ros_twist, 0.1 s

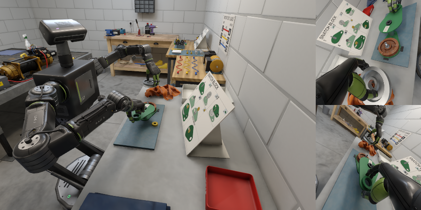R 397 -87 99, 7 21 -97, 22 95 22, 43, tips 15 19 124, 24 77 125, 6 78 125, -10 43 56, -22 42 51. L 409 300 130, -7 13 -99, -76 64 14, 62, tips 15 -6 125, 24 -83 125, 6 -82 125, -10 -43 56, -22 -42 51. Base. Camera 608 -769 575, -12 86 -50, 99 15 2

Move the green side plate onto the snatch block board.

right_twist: {linear: {x: -0.027, y: -0.176, z: -0.024}, angular: {x: -0.02, y: -0.02, z: -0.30}}
right_gripper: {position: 0.028}
right_thumb: {thumb_x: 0.000, thumb_y: 0.000, thumb_z: 0.000}
right_index: {index_x: 0.000, index_y: 0.000, index_z: 0.000}
right_middle: {middle_x: 0.000, middle_y: 0.000, middle_z: 0.000}
right_ring: {ring_x: 0.000, ring_y: 0.000, ring_z: 0.000}
right_little: {little_x: 0.000, little_y: 0.000, little_z: 0.000}
left_twist: {linear: {x: 0.000, y: 0.000, z: 0.000}, angular: {x: 0.00, y: 0.00, z: 0.00}}
left_gripper: {position: 0.047}
left_thumb: {thumb_x: 0.000, thumb_y: 0.000, thumb_z: 0.000}
left_index: {index_x: 0.000, index_y: 0.000, index_z: 0.000}
left_middle: {middle_x: 0.000, middle_y: 0.000, middle_z: 0.000}
left_ring: {ring_x: 0.000, ring_y: 0.000, ring_z: 0.000}
left_little: {little_x: 0.000, little_y: 0.000, little_z: 0.000}
cmd_vel: {linear: {x: 0.000, y: 0.000}, angular: {z: 0.00}}
